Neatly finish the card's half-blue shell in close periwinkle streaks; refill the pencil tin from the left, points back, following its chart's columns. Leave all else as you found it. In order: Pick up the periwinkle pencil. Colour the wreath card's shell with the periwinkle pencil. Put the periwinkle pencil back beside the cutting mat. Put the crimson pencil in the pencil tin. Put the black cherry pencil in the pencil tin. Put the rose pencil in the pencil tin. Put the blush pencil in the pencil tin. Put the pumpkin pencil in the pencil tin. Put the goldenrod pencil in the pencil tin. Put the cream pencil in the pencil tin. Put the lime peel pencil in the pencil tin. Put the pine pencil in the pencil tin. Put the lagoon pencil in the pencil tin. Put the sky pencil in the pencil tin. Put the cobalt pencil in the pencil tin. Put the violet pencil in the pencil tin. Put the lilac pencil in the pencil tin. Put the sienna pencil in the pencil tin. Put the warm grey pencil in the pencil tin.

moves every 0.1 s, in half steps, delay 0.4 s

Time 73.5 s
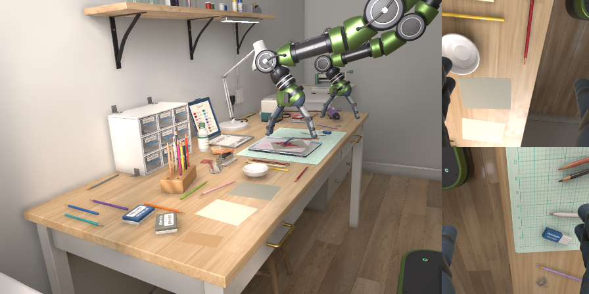C516 R626585632500600500413500549126t500425646i512574647m488574647e683497605 L552573526500600500587500451126t500575645i512426647m488426647e613487508

R503498500 L503498500
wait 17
Rt500501500i500499500m500499500 Lt500499500i500501500m500501500
R504498499501496504500t500509500i500491500m500491500 L506498503501496501500t500491500i500509500m500509500
R507500502503488509500t500512500i500488500m500488500 L508502512504492502500t500488500i500512500m500512500
R517512506505472514500t500511499i500489499m500489499 L518518527510480502500t500489500i500511500m500511500
R529524511507454519500t500510499i500490499m500490499 L531534545517466503500t500489500i500511500m500511500
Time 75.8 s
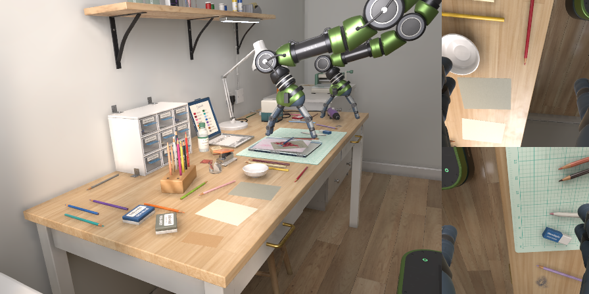C516 R626585632500600500413500549126t500425646i512573647m488573647e683497605 L552573527500600500587500451126t500575645i512426647m488426647e613486508

R550530518509436519500t500511500i500489500m500489500 L554544562527450505500t500489500i500511500m500511500
R567526524510424516500t500512500i500488500m500488500 L576540574537436504500t500489500i500511500m500511500
R584506533508420509500t500512500i500488499m500488499 L596518577542430501500t500489500i500511500m500511500
R595484536507420502500t500512495i500488494m500488494 L610494578545426495500t500489497i500511496m500511496
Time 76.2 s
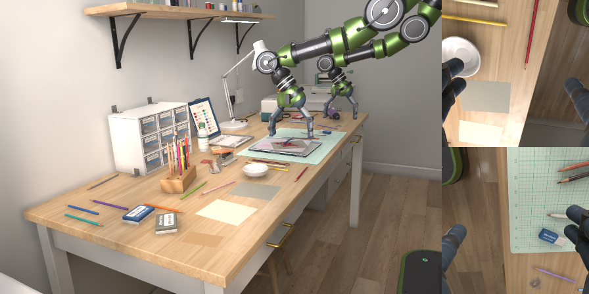C516 R627586633494600502408493538102t500439645i512559647m488559647e688500602 L554576531499600504591503459103t500561646i512440647m488440647e614488508

R601458539504424496500t500512490i500487489m500487489 L620470574544428491500t500489492i500511491m500511491
R602436538503430492500t500513485i500487486m500487486 L623452571543428487500t500488486i500513485m500513485
R598418536500436492500t500512489i500489490m500489490 L624436567537430484500t500488487i500512488m500512488
R598406534499440490500t500511494i500490495m500490495 L621424564532432481500t500489491i500511492m500511492
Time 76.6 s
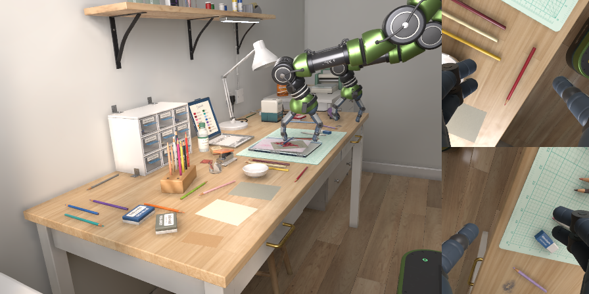C516 R639588638486599501401486495072t500454644i512544645m488544645e703507596 L567581544492597523600509497075t500547645i512455646m488455646e632500502

R598400528500440492500t500510497i500491498m500491498 L620416562523434481500t500489496i500510497m500510497
R597398524503440492500t500511499i500488499m500488499 L616414561517436481500t500491499i500511499m500511499
R592404518506442492500t500503499i500498499m500498499 L607418558510438485500t500496500i500501500m500501500
R585414513506448492500t500507497i500495498m500495498 L596426555506444489500t500495498i500503499m500503499
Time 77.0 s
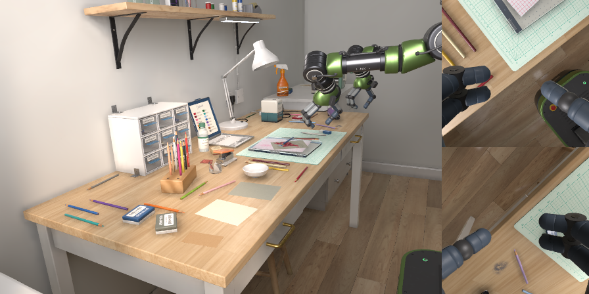C516 R655577644490599497410489457041t500470631i512528631m488528631e716510590 L586572556486591539593498538043t500531631i512471631m488471631e656510493

R570432510506454492500t500501500i500499500m500499500 L579442549503452492500t500497500i500503500m500503500
R558452509506462492500t500507497i500494498m500494498 L560462540500462494500t500495500i500505500m500505500
R538476505507474493500t500501502i500498501m500498501 L539484529500474497500t500496501i500504501m500504501
R525494503504484496500t500503499i500498499m500498499 L522502518t500495498i500503499m500503499
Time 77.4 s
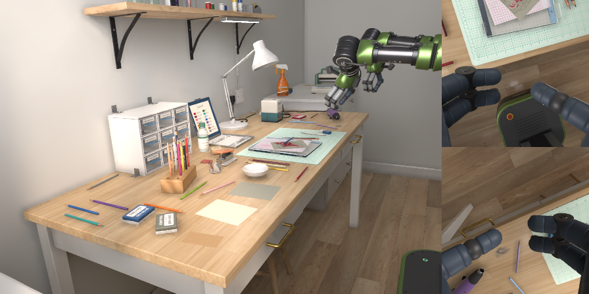C516 R671561648495600496429494430025t500479629i512521630m488521630e727511583 L604559566480590538573487567029t500523629i512477630m488477630e675511485

R511502500503492497500t500508496i500494498m500494498 L510508507500494500500t500490495i500508497m500508497
Rt500501500i500499500m500499500 Lt500500501i500501500m500501500
Rt500504499i500497500m500497500 Lt500503502
R503500497t500495503i500503502m500503502
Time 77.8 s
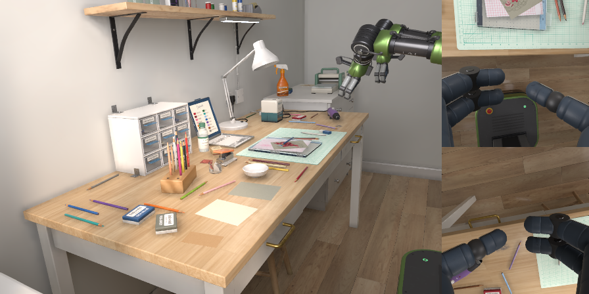C516 R679555650500600499442499419017t500483628i512517630m488517630e732511578 L612554571476591534560486579018t500518629i512482630m488482630e679511481

hold
hold
hold
hold
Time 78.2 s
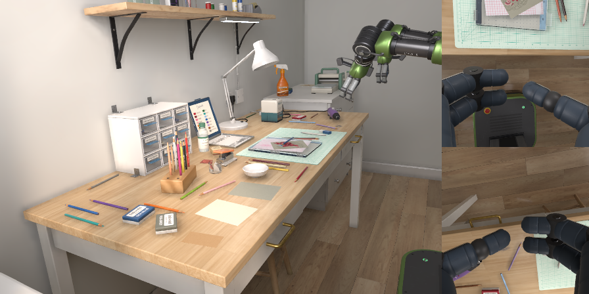C516 R679555650500600500443500418011t500486627i512514629m488514629e732511578 L612555572476591534559486580016t500517629i512484630m488484630e679511481

R501498499 L503498497
hold
hold
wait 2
B501502499
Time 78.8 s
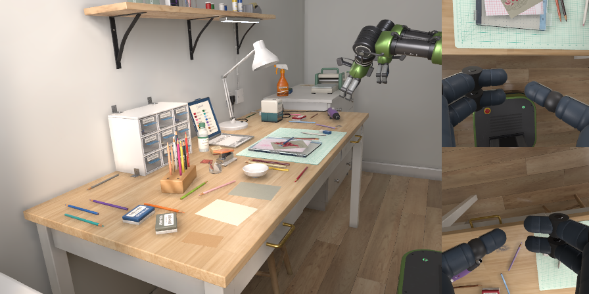C516 R679555650500600500443500418017t500482629i512517630m488517630e733511578 L612555572476591534559486580017t500518629i512484630m488484630e679511481

B505507496
B512514491
L497500497 B518521486
R493498496 B524529482
B529536478
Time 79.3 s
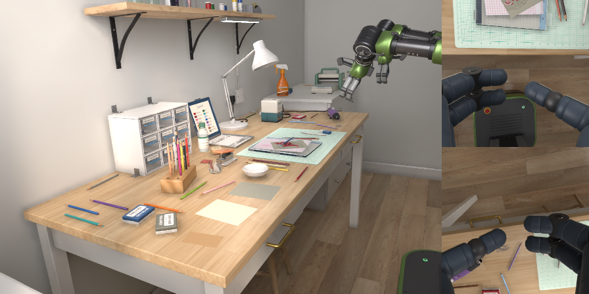C516 R679555649500600499443500418017t500482629i512517630m488517630e732511577 L612555572476591534559486579017t500518629i512484630m488484630e678511480

B534541474
B538545471
B542549469
B544552467
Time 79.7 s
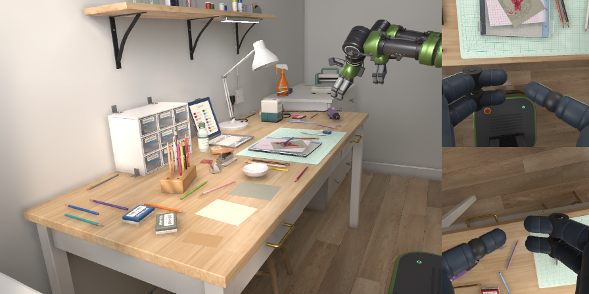C516 R672555646500600500439500421017t500482629i512517630m488517630e721511571 L601555572477591535563486576017t500518629i512484630m488484630e662511477

B546553466
B546554465
B546554465
B545553466
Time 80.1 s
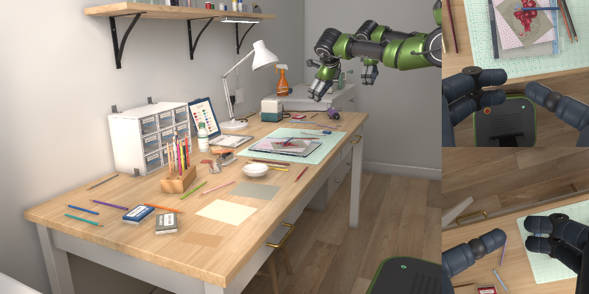C516 R658555641500600500432500427017t500482629i512517630m488517630e700511562 L580555573481591537570486570017t500518629i512484630m488484630e633511474

B543550468
B540547470
B536543472
B532538475
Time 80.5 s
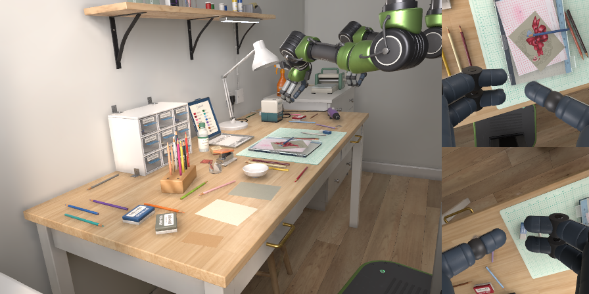C516 R641555637500600500425500434017t500482629i512517630m488517630e676511554 L557555577485591539576486563017t500518629i512484630m488484630e600511473

B527532480
B521526484
B515519488
B509511493
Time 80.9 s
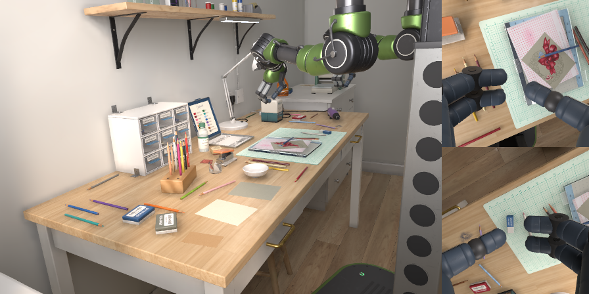C516 R628555635500600500420500441017t500482629i512517630m488517630e656511549 L539555582488591540581486556017t500518629i512484630m488484630e574511475

hold
hold
hold
hold
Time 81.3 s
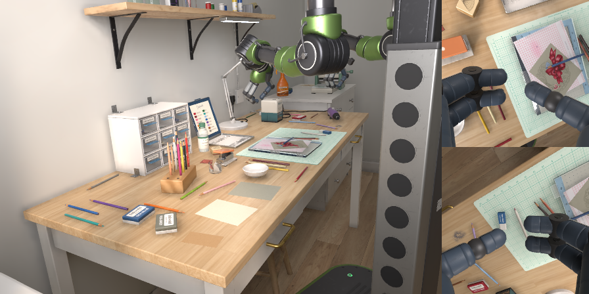C516 R621555634500600500417500444017t500482629i512517630m488517630e646511548 L531555585490591540583486553017t500518629i512484630m488484630e562511476

hold
hold
hold
hold
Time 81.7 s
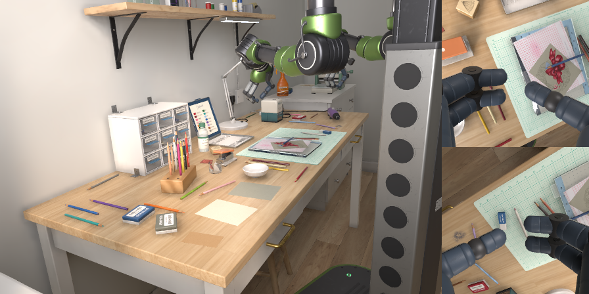C516 R623555634500600500418500443017t500482629i512517630m488517630e646511548 L532555585489591540583486553017t500518629i512484630m488484630e562511476

hold
hold
hold
hold
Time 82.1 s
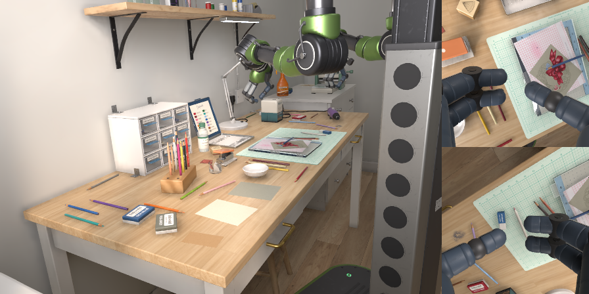C516 R622555634500600499418500443017t500482629i512517630m488517630e646511548 L531555585489591540583486553017t500518629i512484630m488484630e562511476

hold
R500502497 L500504497
R501514499e500514500 L500514497e500514500
R503528497e500530500 L503528497e500530500
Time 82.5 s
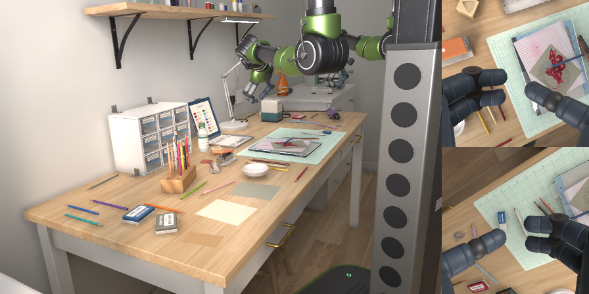C516 R622555634500600499418500443017t500482629i512517630m488517630e646511548 L532555585489591540583486553017t500518629i512484630m488484630e562511476

R501544499e500546500 L501544499e500546500
R500556497e500552500 L501556499e500552500
R499564499e500554500 L500564500e500554500
R500562497e500554500 L500560497e500554500
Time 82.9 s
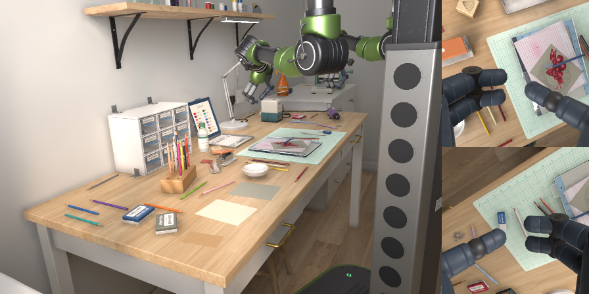C516 R622557634500600499418500443017t500482629i512517630m488517630e646513548 L531557585489591540583486553017t500518629i512484630m488484630e562513476

R501556499e500554500 L500556497e500554500
R501552499e500554500 L502552496e500554500
R501552499e500554500 L501552499e500554500
R501552499e500554500 L501554499e500554500
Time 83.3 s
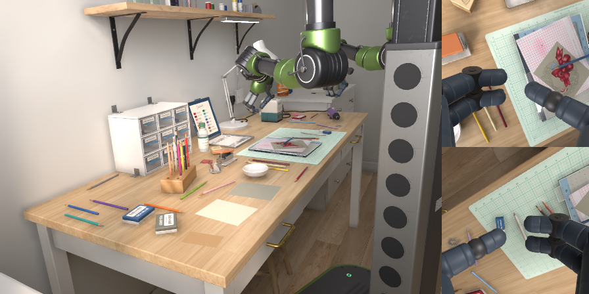C516 R622567634500600499417500444017t500482629i512517630m488517630e646522548 L531567585489591540583486553017t500518629i512484630m488484630e562522476

R501552499e500554500 L501552499e499554501
R501550499e500554500 L501552499e500554500
R500550497e500554500 L501550499e500554500
R500552497e500554500 L501552499e500554500
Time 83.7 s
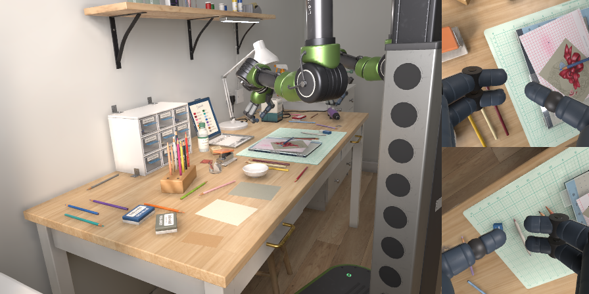C516 R622576634500600500418500443017t500482629i512517630m488517630e646531548 L531576585489591540583486553017t500518629i512484630m488484630e562530476

R500552497e500554500 L500552497e500554500
R501550499e499554501 L500550497e500554500
R501540499e499554501 L500540497e499554501
R500526500e500540503 L501526499e499540501
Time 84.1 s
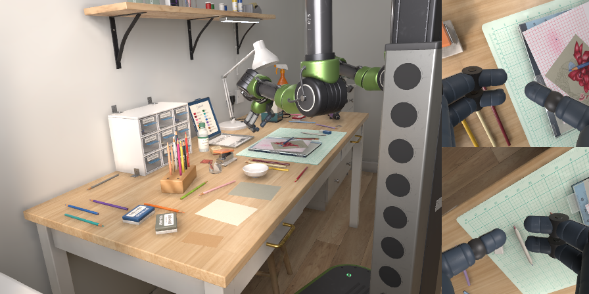C516 R622585634500600500418500443017t500482629i512517630m488517630e646540548 L532585585489591540583486553017t500518629i512484630m488484630e562539476

hold
hold
hold
hold
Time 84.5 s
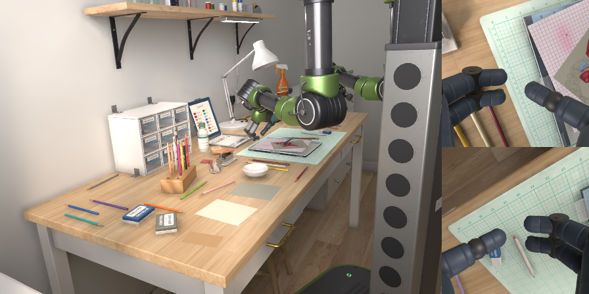C516 R622593634500600499418500443017t500482629i512517630m488517630e646548548 L532593585489591540583486553017t500518629i512484630m488484630e562548476

L501490501500504500500
L507482504497510500500
L519484520492526500500
L536498538483544500500
L556518565476564501500
R501500499 L576534585470578503500
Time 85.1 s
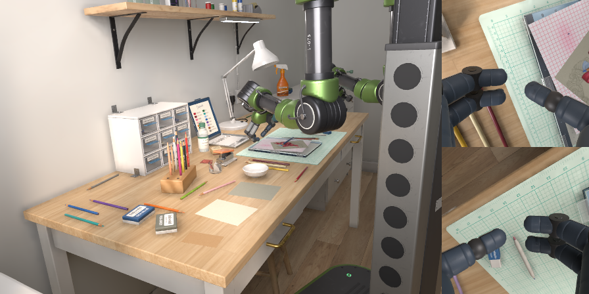C516 R622593634500600500418500443017t500482629i512517630m488517630e646549548 L532592585490591540584486552017t500518629i512484630m488484630e561549477

L587538600467586506500
L591536601467590509500
L590526591467588512500
L583518576471584513500
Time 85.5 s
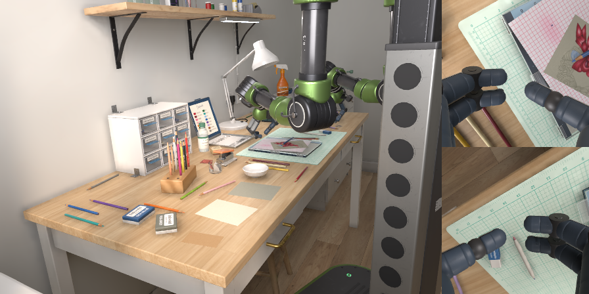C516 R622593634500600500418500443017t500482629i512517630m488517630e646549548 L538593592499594533595490530017t500518629i512484630m488484630e554549493

L568506554477574514500
L553500532481562512500
L532502514487544510500
L518506502491528505500
